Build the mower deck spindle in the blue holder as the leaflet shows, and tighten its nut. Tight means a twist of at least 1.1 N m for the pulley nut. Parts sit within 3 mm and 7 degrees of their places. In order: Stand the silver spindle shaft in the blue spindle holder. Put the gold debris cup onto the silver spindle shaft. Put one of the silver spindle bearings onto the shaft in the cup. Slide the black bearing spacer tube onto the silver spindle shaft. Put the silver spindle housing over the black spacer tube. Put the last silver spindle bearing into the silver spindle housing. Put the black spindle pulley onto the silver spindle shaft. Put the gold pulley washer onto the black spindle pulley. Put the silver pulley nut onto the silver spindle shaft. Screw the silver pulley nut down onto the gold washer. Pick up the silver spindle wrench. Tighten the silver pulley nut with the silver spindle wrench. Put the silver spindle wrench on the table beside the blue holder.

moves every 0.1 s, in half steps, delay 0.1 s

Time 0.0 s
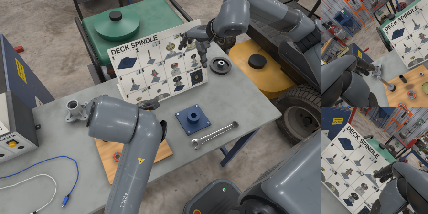C559 R530628388501600499441501581096t517487622i529606624m506607625r482607621e625611389 L468620316499600500559501419096t517513622i529394623m506393625r482393621e476625222

hold
R500494500 L500494500
R500480500e500482500 L500480500e500482500
R500464500e500464500 L500464500e500464500
R501454498e500454500 L501452498e500454500
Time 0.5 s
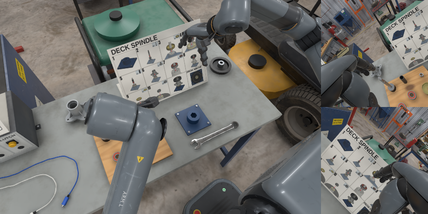C559 R529625388501600499441501581096t517487622i529606624m506607625r482607621e625609389 L468616316499600500559501419096t517513622i529394623m506393625r482393621e476624223

R503448499e500452500 L503448499e499450502
R502448501e500452500 L500450500e499452502
R500456500e500456500 L500458500e500456500
R500468500e502462501 L500468500e502464496
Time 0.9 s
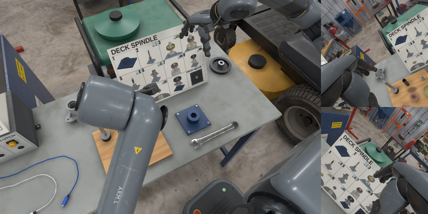C559 R530614388501600499441501581096t517487622i529606624m506607625r482607621e625599389 L468605316499600500559501419096t517513622i529394623m506393625r482393621e476613223

R500484500e502476501 L500482500e502478496
R500496500
hold
hold
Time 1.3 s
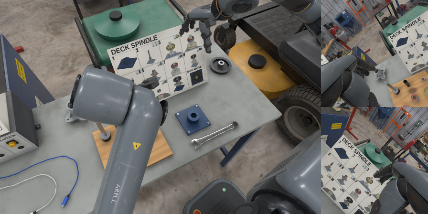C559 R530611387501600499441501581096t517487622i529606623m506607625r482607621e625593389 L468602315499600500559501419096t517513622i529394623m506393625r482393621e476608222

hold
hold
Lm500503500
Lm500519498r501513502
Lm500547484r504545493
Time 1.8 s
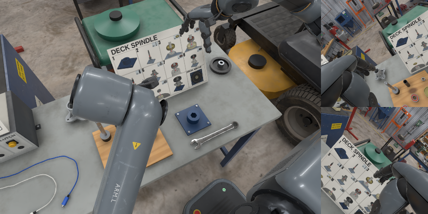C559 R530611388501600499441501581096t517487622i529606623m506607625r482607621e625593389 L468602316499600500559501419096t517513622i529394623m506394625r482393621e476608222

Li500501500m500555461r505560469
Lm500538456r503546451
Lm500514469r501520457
hold
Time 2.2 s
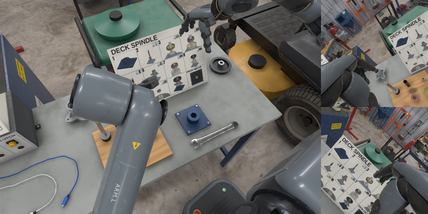C559 R530611388501600499441501581096t517487622i529606623m506607625r482607621e625593389 L468602316499600500559501419072t517513622i529395624m506453588r487456590e476608222

Lr500500492
Lt500499500i500503501r500500497
R517510501500496500500 L491514505501500498500t500494502i499512502
R539526506500490500500 L479532512503500495500t500488502i498516501
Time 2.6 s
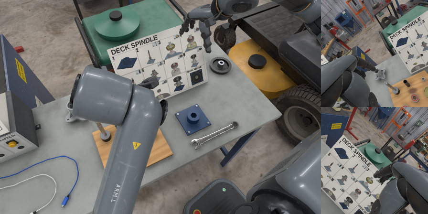C559 R530611388501600499441501581096t517487622i529606623m506607625r482607621e625593389 L468602316499600500559501419070t517513622i529396624m506456575r487460568e476608222

R562544510500484500500 L468552520504500491500t500486501i499513500
R579556511500480500500 L458566527505502489500t500489500i499510500
R588562511500478500500 L451576528506502487500t500491499i499511500
R588562511500478500500 L449580529507500486500t500489500i499512500
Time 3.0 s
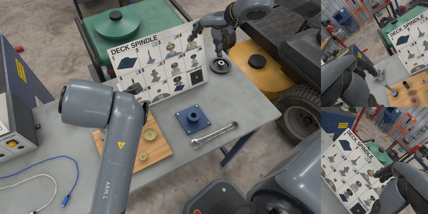C559 R542620389500600500432500574096t517487622i529606623m506607625r482607621e642598388 L461613320506600503558499419046t517498624i527413625m506456575r487460567e477614222

R586562510500478500500 L449582529507500486500t500488500i499511500
R584560509500478500500 L449580529508500488500t500489500i500505500
R572550508500482500500 L449580529508502488500t500496500i500501500
R555538506500486500500 L449580529506502487500t500493499i499511498m500500498r500500498
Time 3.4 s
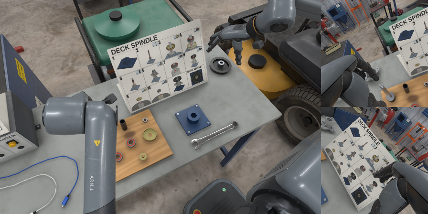C559 R563635391500600501420500560096t517487622i529606623m506607625r482607621e674596375 L449632327518598508557496418025t517483624i526427625m506456575r487460567e478624226

R531524506498492499500 L449578529506500487500t500501500i500501500m500501500r500500499
L450576530508500488500t500501500i500499500m500500501
L459562525507500490500t500499500m500500501r500500501
R500500500 L470546517503500493500
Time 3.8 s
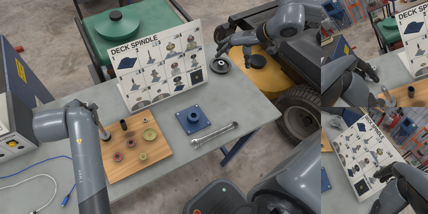C559 R569639392500600500417500555096t517487622i529606623m506607625r482607621e678594371 L439647333527595512556494417022t517482623i526430625m506457575r487460566e479629231

L484524510
L496508503
hold
L500498500
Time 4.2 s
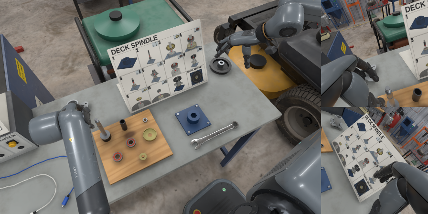C559 R569639392500600500417500556096t517487622i529606623m506607625r482607621e678594371 L435653336531594514556494417021t517480623i526428625m506456575r487460567e479632235

hold
L509506504
L523516507
L525520508503500499500
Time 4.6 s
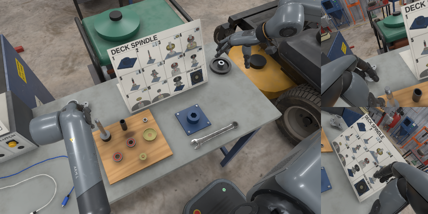C559 R569639392500600500417500556096t517487622i529606623m506607625r482607621e678594371 L436654336530594514556494417021t517480623i526428625m506456575r487460567e479632235

L520520505
L512520503
L505522503
L502516501
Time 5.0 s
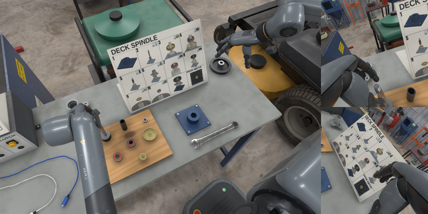C559 R569639392500600500417500556096t517487622i529606623m506607625r482607621e678594371 L440658337531594515556495417021t517480623i526428625m506456575r487460567e480635233

hold
hold
hold
hold
Lt500496500i500503500
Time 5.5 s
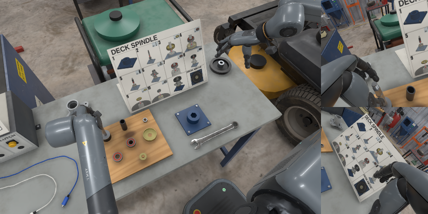C559 R569639392500600500417500556096t517487622i529606623m506607625r482607621e678594371 L440660337531594515556495417021t517480623i526428625m506456575r487460567e481635233

Lt500495500i500504500
Li500504500
Lt500496500i500504500
Li500504500
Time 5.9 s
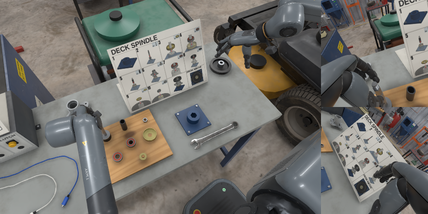C559 R569639392500600500417500556096t517487622i529606623m506607625r482607621e678594371 L440660337531594515556495417014t517475623i525432625m506456575r487460567e481635233

Lt500497500i500504500
Lt500497500i500504500
Lt500497500i500504500
Lt500497500i500505500
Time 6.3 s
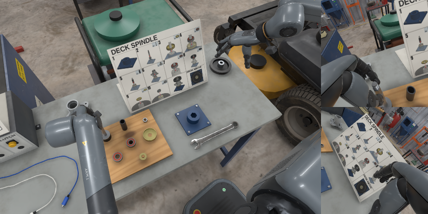C559 R569639392500600500417500556096t517487622i529606623m506607625r482607621e678594371 L440660337531594515556495417008t517472623i525438625m506456575r487460567e481635233

Lt500496500i500505500
Li500505500
Lt500501500i500505500
Lt500495499i499506498m500500499
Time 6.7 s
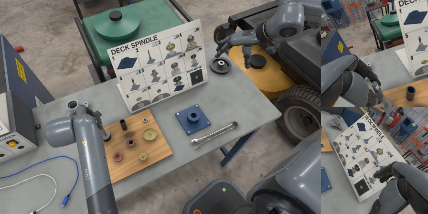C559 R569639392500600500417500556096t517487622i529606623m506607625r482607621e678594371 L440660337531594515556495417003t517469624i524442625m506456575r487460567e481635233

Lt501485496i499513494m500500497r500500497
Lt502476492i498520490
Li498520490m500500497r500500497
L500494500t504477492i498522490m500500497r500500497
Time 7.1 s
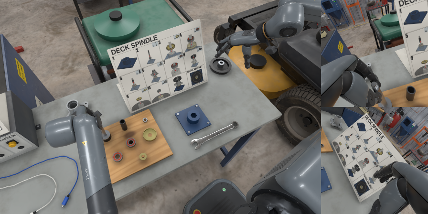C559 R569639392500600500417500556096t517487622i529606623m506607625r482607621e678594371 L440660337531594515556495417000t515467623i524444624m506456572r487460564e481635233

L498474499m500500497r500500497
L502452501t506478492i498522489m500500497r500500497
L510440503500504500500t507479492m500500497r500500497
L522438506500510500500
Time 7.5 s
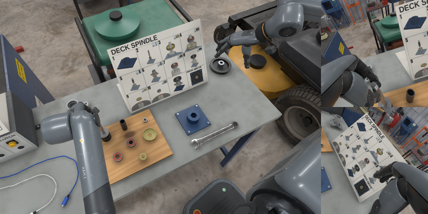C559 R569639392500600500417500556096t517487622i529606623m506607625r482607621e678594371 L441652338531594514555494417000t513466623i524444625m506456568r487460560e479633234

L543430512500518500500t508478492m500500497r500499498
L560430518500526500500
L570442520500530500500
L575460520500532500500t508478492m500499498r500499499
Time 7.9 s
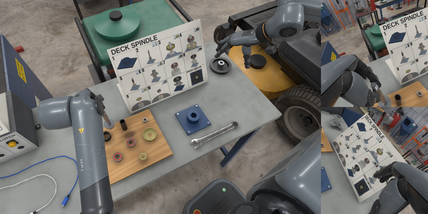C559 R569639392500600500417500556096t517487622i529606623m506607625r482607621e678594371 L451640340532594510542495409000t514466623i524444625m506456565r487459558e477629236

L578476522500536500500
L582490524501538498500
L584496523501536498500
L584496523500536500500
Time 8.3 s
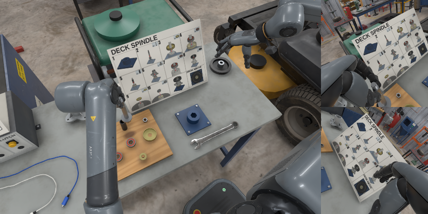C559 R569639392500600500417500556096t517487622i529606623m506607625r482607621e678594371 L471636345534594499513495401000t514466623i524444625m506455564r487458557e476630243

L584496523500536500500
L584496523501538498500t509478492i498522489r500499499
L584496523501538498500
L584498523498536499500
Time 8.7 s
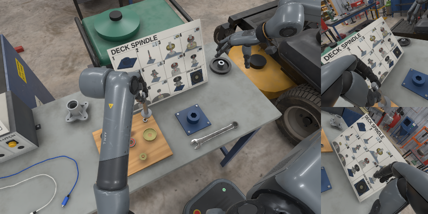C559 R569639392500600500417500556096t517487622i529606623m506607625r482607621e678594371 L487636349532594491488495401000t515467623i524444625m506455564r486457557e476630249

L584498523500536500500
L584500523501536498500
L584508523501536498500
L584520520500534500500
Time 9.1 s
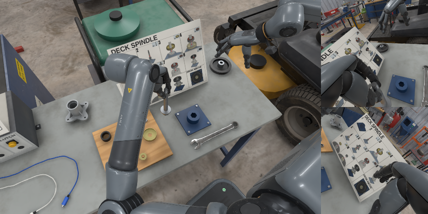C559 R569639392500600500417500556096t517487622i529606623m506607625r482607621e678594371 L506637354529594482461495408001t516467623i524444625m506455564r486457556e478631260

L582538519500534500500
L579548520500534500500
L573540519500528500500
L566526516500522500500
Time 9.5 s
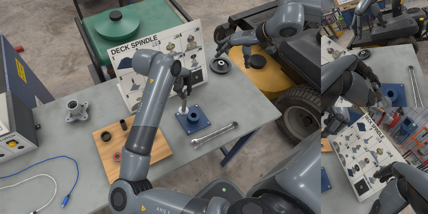C559 R569639392500600500417500556096t517487622i529606623m506607625r482607621e678594371 L523646358523594475439494421001t516467623i524444625m506455564r486457556e482635271

L560516513500520500500
L548510510501516498500
L526504506501508498500
hold
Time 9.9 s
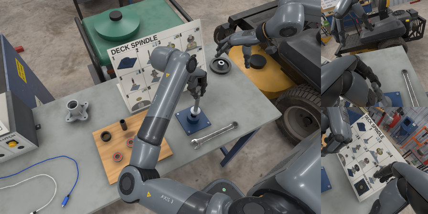C559 R569639392500600500417500556096t517487622i529606623m506607625r482607621e678594371 L535650361520594472429494430001t516467623i524444625m506455564r486457556e486636279

hold
hold
hold
L499504497501498503500
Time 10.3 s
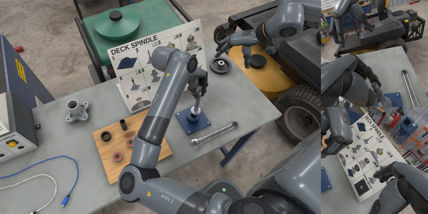C559 R569639392500600500417500556096t517487622i529606623m506607625r482607621e678594371 L535650361520594472429495430001t516467623i524444625m506455564r486457556e486636279

L499512497503498504500t508477491
L499516497501498503500
L499514497501498503500
L498514499
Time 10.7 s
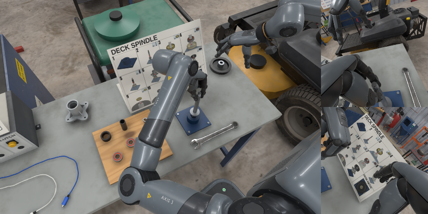C559 R569639392500600500417500556096t517487622i529606623m506607625r482607621e678594371 L535653361518595473430494429001t517467623i524444625m506455564r486457556e486637278

L500512500
hold
hold
L498508499
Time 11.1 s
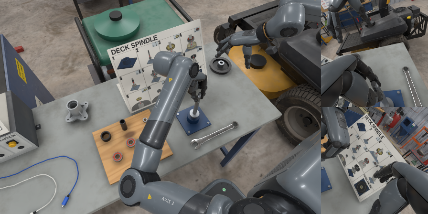C559 R569639392500600500417500556096t517487622i529606623m506607625r482607621e678594371 L535654361518595474430494429001t518467623i524444625m506455564r486457556e486638278

hold
hold
L501502498
L500494500
L500488500
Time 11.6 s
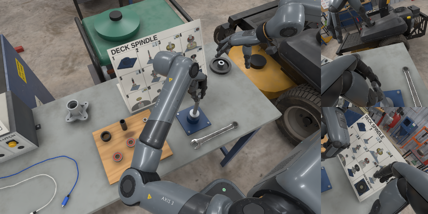C559 R569639392500600500417500556096t517487622i529606623m506607625r482607621e678594371 L535654361518595474430494429001t518467623i524444625m506455564r486457556e486638278

L502484501
L503488499502500501500
hold
hold
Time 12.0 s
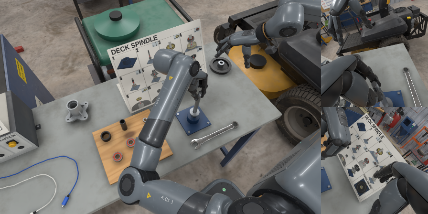C559 R569639392500600500417500556096t517487622i529606623m506607625r482607621e678594371 L535652361518595474430494429001t518467623i524444625m506455564r486457556e486637278

hold
L497504501504500497500
L496510500506500496500
L496514498
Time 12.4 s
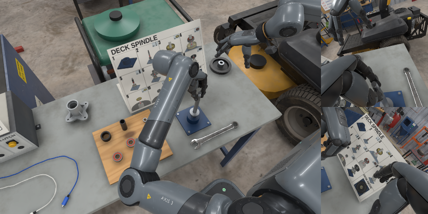C559 R569639392500600500417500556096t517487622i529606623m506607625r482607621e678594371 L535653361519595476430496429001t518467623i524444625m506455564r486457556e486638277

L498512499
hold
hold
L500498500
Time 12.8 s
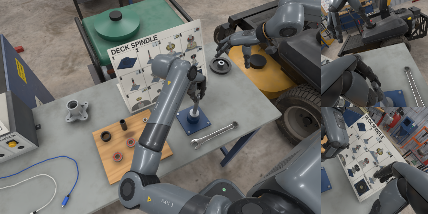C559 R569639392500600500417500556096t517487622i529606623m506607625r482607621e678594371 L534655361519595477430497429001t518467623i524444625m506455564r486457556e486639276

hold
L501500498
L501508498t505477491
L500516500
L500516500
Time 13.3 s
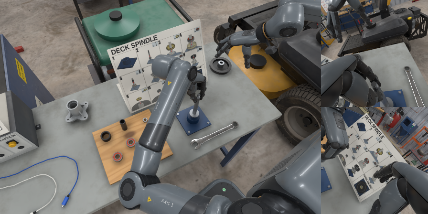C559 R569639392500600500417500556096t517487622i529606623m506607625r482607621e678594371 L534657361519595477430497429001t517467623i524444625m506455564r486457556e487640275

L500510500
hold
L501500498
hold
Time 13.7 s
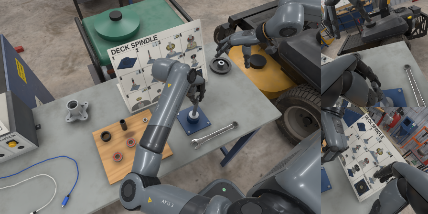C559 R569639392500600500417500556096t517487622i529606623m506607625r482607621e678594371 L534659361519595477430497429001t517467623i524444625m506455564r486457556e487641275

hold
L500500500t505483494i499518492
Lt501494499i499506498
Lt500501500i500499500
Lt500501500i500499500
Lt500501500i500498500
Lt500502500i500498500
Lt501505500i501493500m500500502r500501502
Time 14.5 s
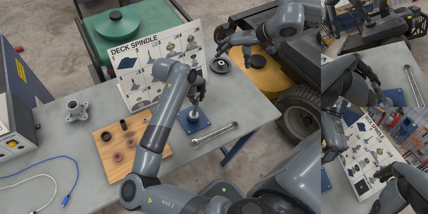C559 R569639392500600500417500556096t517487622i529606623m506607625r482607621e678594371 L534659361519595477430497429005t516469624i525441625m506455564r486457556e487640275

Lt500510500i501489500m500501505r500501505
Lt500508500i501490500m500502507r500501505
Lt500504500m500501507r500501505
Lm500500506r500501505
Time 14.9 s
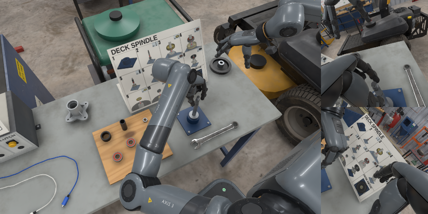C559 R569639392500600500417500556096t517487622i529606623m506607625r482607621e678594371 L534659361519595477430497429018t517478624i526430625m506457570r487458561e487641275

Lr500501504
L496498503r500501503
L481492516
L461488526r500500501
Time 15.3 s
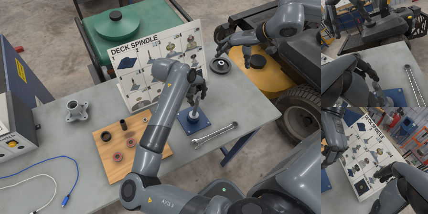C559 R569639392500600500417500556096t517487622i529606623m506607625r482607621e678594371 L533659362519595477430497429019t517478624i526429625m506456574r487460566e487640275

L438506508497490496500
L419528484496480494500
L414540466496478494500
L415544459496478494500
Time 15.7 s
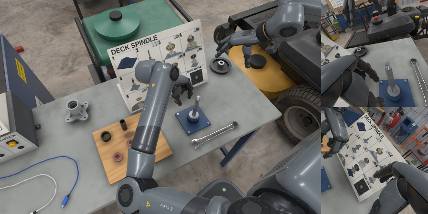C559 R569639392500600500417500556096t517487622i529606623m506607625r482607621e678594371 L519662362524594477437497422019t517478624i526429625m506456574r487460567e485639272

L415546459495476493500
L417548460495476493500
L419548461494478495500
L417546460494478495500
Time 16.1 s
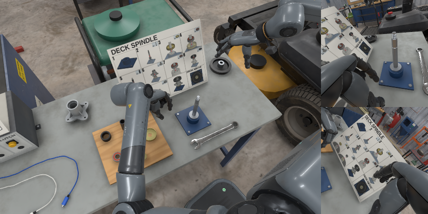C559 R569639392500600500417500556096t517487622i529606623m506607625r482607621e678594371 L499673352534592479453497412019t517478624i526429625m506456574r487460567e483642256

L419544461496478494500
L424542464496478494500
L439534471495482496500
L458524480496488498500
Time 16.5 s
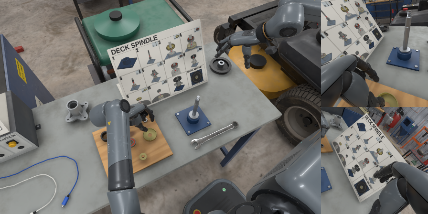C559 R569639392500600500417500556096t517487622i529606623m506607625r482607621e678594371 L484681345541589482467496406019t517478624i526429625m506456574r487460567e483643250

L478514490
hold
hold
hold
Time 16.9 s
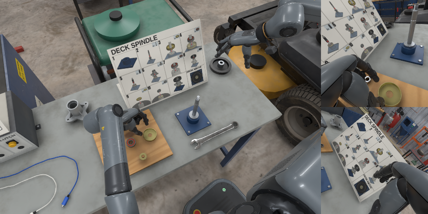C559 R569639392500600500417500556096t517487622i529606623m506607625r482607621e678594371 L480684343542589482470495405019t517478624i526429625m506456574r487460567e483643248

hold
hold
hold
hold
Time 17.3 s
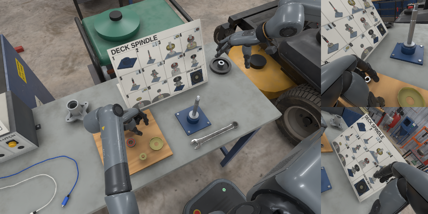C559 R569639392500600500417500556096t517487622i529606623m506607625r482607621e678594371 L480684344542589482470495405019t517478624i526429625m506456574r487460567e483643248

L509500482500490500500t500501500i500499500
L519500465500478500500t500507500i501494500
L524500454501474498500t500512500i501488500
L525498452501474498500t500516500i502484500
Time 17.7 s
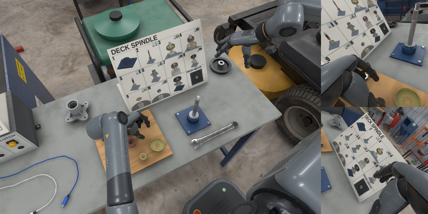C559 R569639392500600500417500556096t517487622i529606623m506607625r482607621e678594371 L483684338544589488482495402028t517485624i526423625m506456574r487460567e485644236

L523498456500476500500t500516500i502484500
L519500465500480500500e514490438
L512500479501488498500
hold
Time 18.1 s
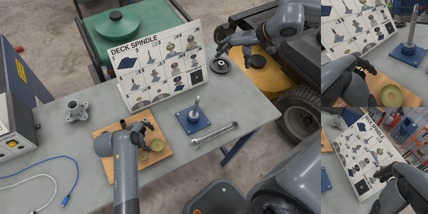C559 R569639392500600500417500556096t517487622i529606623m506607625r482607621e678594371 L487683330545589495497496400051t517500624i528407625m506456574r487460567e488643225

hold
hold
L516514499
L531526495497502501500
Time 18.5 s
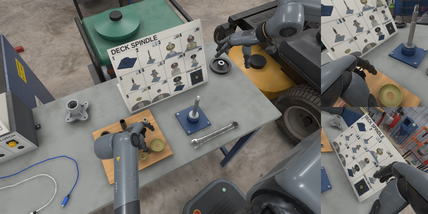C559 R569639392500600500417500556096t517487622i529606623m506607625r482607621e678594371 L487684330545589495497496400052t517501624i528407625m506456574r487460567e489643223

L532528493
L525526494
L514526498
L507524499
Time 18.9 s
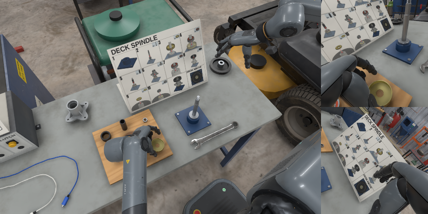C559 R569639392500600500417500556096t517487622i529606623m506607625r482607621e678594371 L494691329545589494496495400052t517501624i528407625m506456574r487460567e491645222

L503514499
hold
L498500499
hold
Li500501500
hold
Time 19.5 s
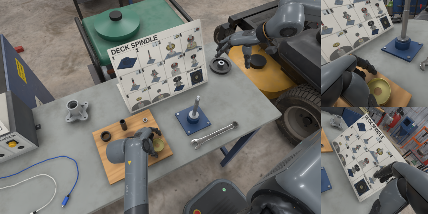C559 R569639392500600500417500556096t517487622i529606623m506607625r482607621e678594371 L494692329545589494496495400049t517499624i528409625m506456574r487460567e492646222

Lt500496500i500504500
hold
Lt500496500i500504500
Lt500496500i500504500
Lt500496500i500504500
Lt500496500i500504500
Lt500497500i500504500
Lt500497500i500505500
Li500505500
Lt500498500i500505500
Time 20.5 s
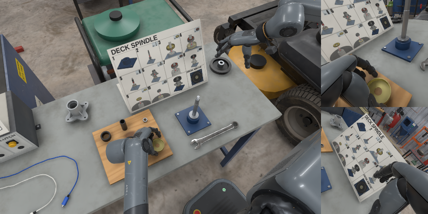C559 R569639392500600500417500556096t517487622i529606623m506607625r482607621e678594371 L494692329545589494496495400038t517491624i527416625m506456574r487460567e492646222

Lt500498500i500505500
Lt500498500i500505500
Lt500497500i500501500
Lt500495500i499506500r500500499
Lt500488499i499514498m500500497r500500497
Lt501481498i498520496
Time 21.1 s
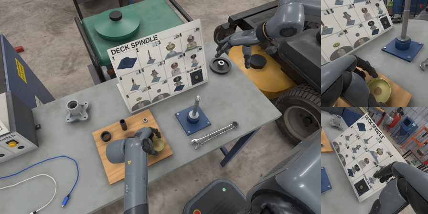C559 R569639392500600500417500556096t517487622i529606623m506607625r482607621e678594371 L494692329545589494496495400035t517490624i527419625m506456574r487460567e492646222

Lm500500497r500500497
Lt502479497i499520496m500500497r500500497
Lm500500497r500500497
Lm500500497r500500497
